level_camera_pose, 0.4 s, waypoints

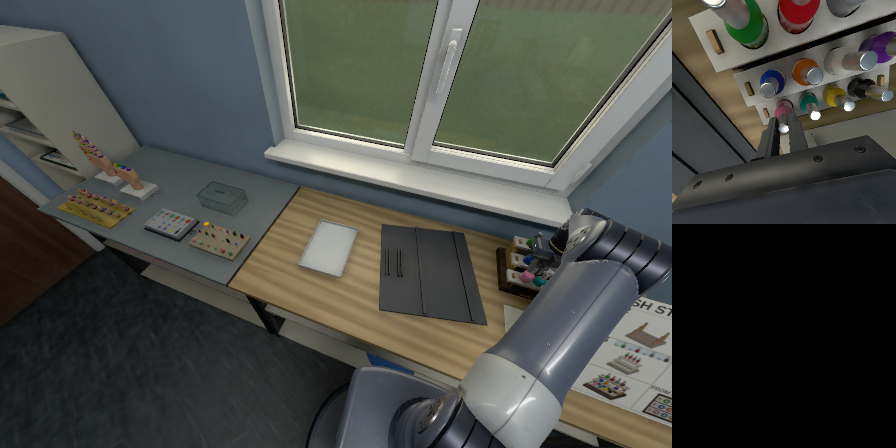R 650 695 415, 0 100 1, 94 0 -35, 14. Base. Camera 810, 0 75 66, 100 0 0
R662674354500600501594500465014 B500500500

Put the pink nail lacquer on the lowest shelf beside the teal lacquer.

R662677354501600500594499465009
